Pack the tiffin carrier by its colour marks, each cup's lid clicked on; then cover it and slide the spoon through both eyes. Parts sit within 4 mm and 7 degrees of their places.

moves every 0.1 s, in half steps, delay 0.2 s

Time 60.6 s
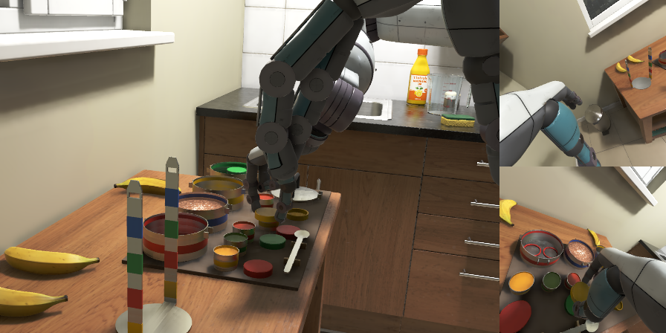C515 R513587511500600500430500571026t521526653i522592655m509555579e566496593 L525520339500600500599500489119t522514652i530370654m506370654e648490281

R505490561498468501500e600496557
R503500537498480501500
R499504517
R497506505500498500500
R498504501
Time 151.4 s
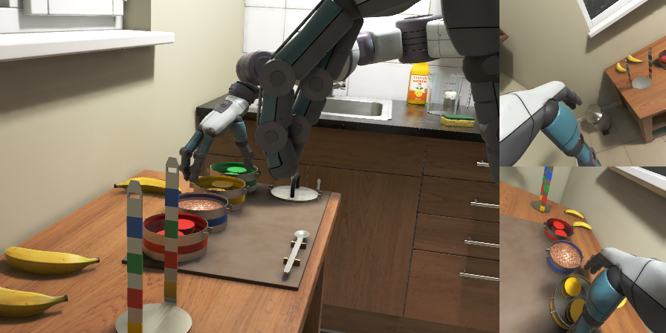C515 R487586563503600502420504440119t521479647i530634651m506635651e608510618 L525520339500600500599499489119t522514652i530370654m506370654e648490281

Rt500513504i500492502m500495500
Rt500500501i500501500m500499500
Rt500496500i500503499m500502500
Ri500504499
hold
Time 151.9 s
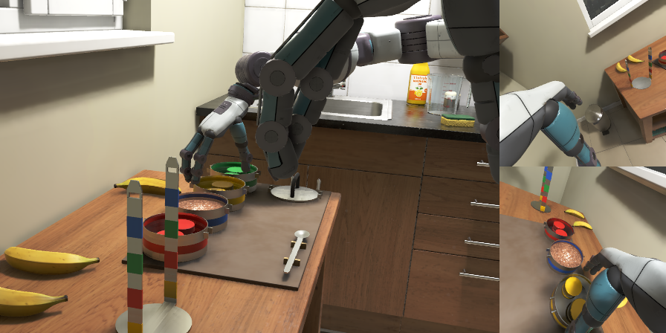C515 R487586563503600502420504440119t521484650i530633651m506633652e608510618 L525520339500600500599500489119t522514652i530370654m506370654e648490281

hold
R502502499
R502508499
R503516501500498500500
R503524501
R502528499
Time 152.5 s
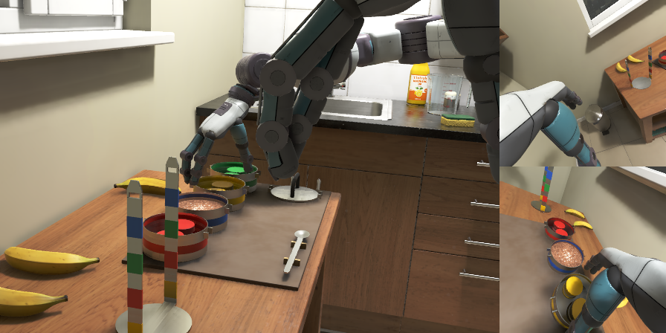C515 R487588563503600502420504440119t521481649i530635651m506635652e608511618 L525520339500600500599500489119t522514652i530370654m506370654e648490281

R500526500t500504502i500497501m500498501
R500518500t500508503i500494503m500494502
R500510500t500510503i500491503m500491502
R500504500t500511502i500490502m500489501
Rt500501500i500497501m500501500
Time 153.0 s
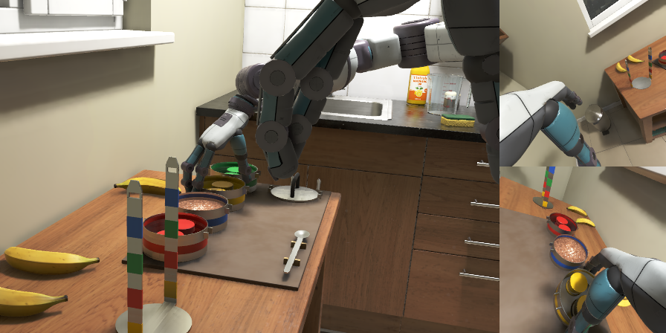C515 R488593563503600502420504440119t521488652i530629654m506630654e607512617 L525520339500600500599500489119t522514652i530370654m506370654e648490281

Rt500505501i500498501m500501500
Rt500517504i500491503m500497501
Rt500529505i499482504m500491501
hold
Rt501532504i499477504m500488501
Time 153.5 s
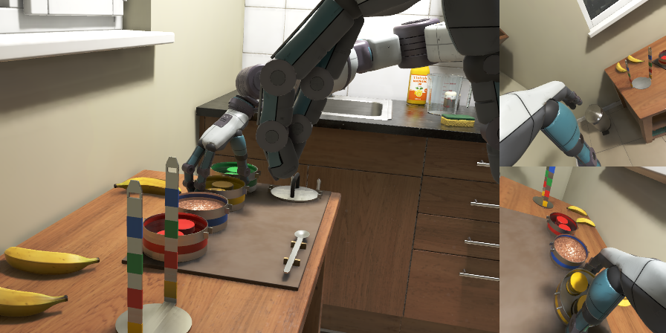C515 R488593563503600502420504440114t521492653i530626654m506626654e607512617 L525520339500600500599500489119t522514652i530370654m506370654e648490281

Rt501532503
R500502500
R500492500
R500478500e501486502
R500452500
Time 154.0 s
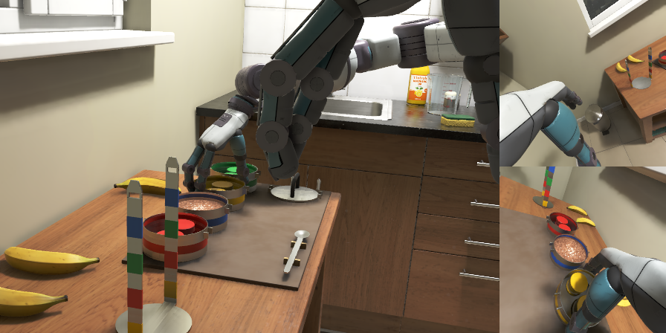C515 R488593563504600502420505440113t521492653i530625655m506625655e607512617 L525520339500600500599500489119t522514652i530370654m506370654e648490281

R499428498
R496414487500504500500
R493410473500510500500
R488420447500518500500e482472495
R484430423500528500500
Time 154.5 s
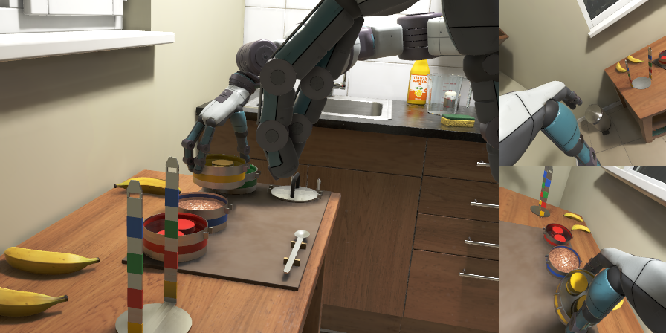C515 R487575560503600502418504443113t521492653i530625655m506625655e608507618 L525520339500600500599500489119t522514652i530370654m506370654e648490281

R479438402500534500500
R476444390500538500500
R476446384500540500500e424478465
R476444384500542500500e412474454
R477444386500542500500e405474444
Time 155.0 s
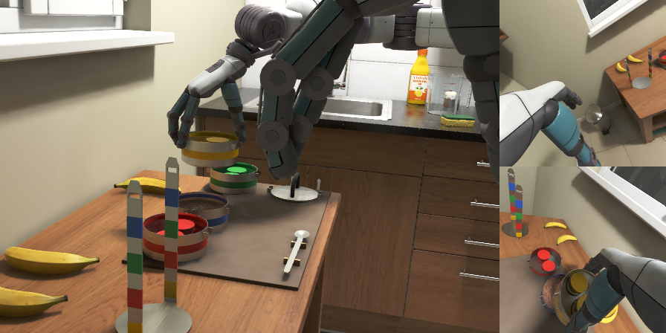C515 R481558534504600501404504472113t521492653i530625655m506625655e594501612 L525520339501600499599499489119t522514652i530370654m506370654e648490281

R477446386500540500500e402476436
R477446386501540502500e399472425
R477446386500542500500e397464413
R477446386500542500500e397462400
R476446384502540499500e404458394
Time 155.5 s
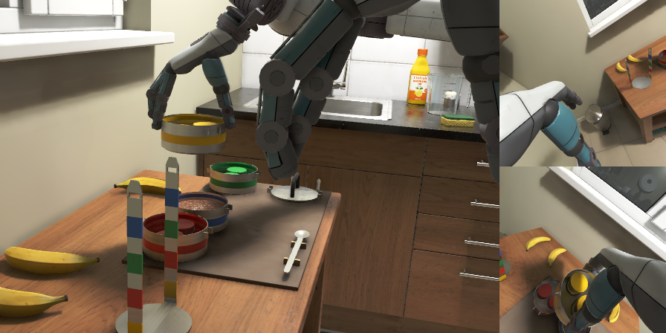C515 R475545506504600499400504507113t521492653i530625655m506625655e573495599 L525520339501600499599499489119t522514652i530370654m506370654e648490281

R476448384502540499500e409458386
R476450384500540500500e414462374
R478460383500542500500e422466367
R477468381502542499500e431470360
R476482378502542499500e438472350
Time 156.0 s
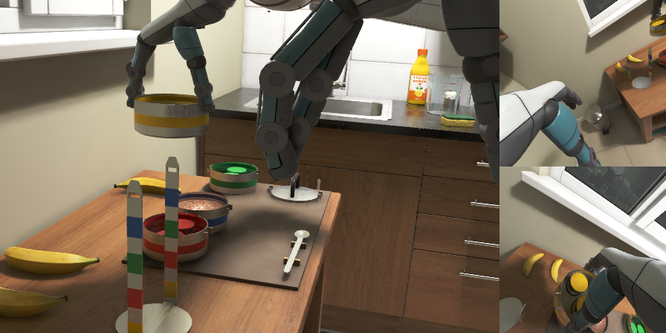C515 R469531475504600497411505545113t521492653i530625655m506625655e547485569 L525520339501600499599499489119t522514652i530370654m506370654e648490281

R476500378502542499500e453458345 Le503494501
R478510390501540502500e471446356
R481516407501534502500e481466374
R488514437501522502500
R493516464501514502500
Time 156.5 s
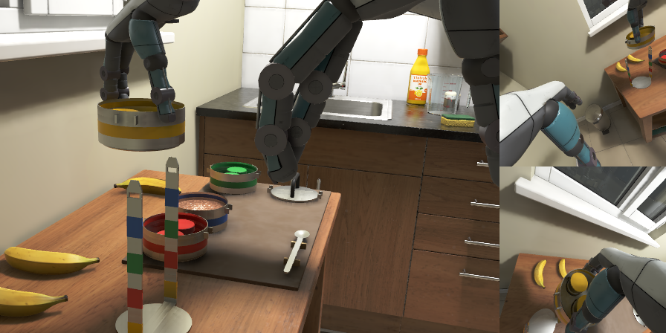C515 R462530443503600496435505576113t521492653i530625655m506625655e533475529 L525520339501600499599499489119t522514652i530370654m506370654e648489281

R496512487
hold
hold
R502498499
hold
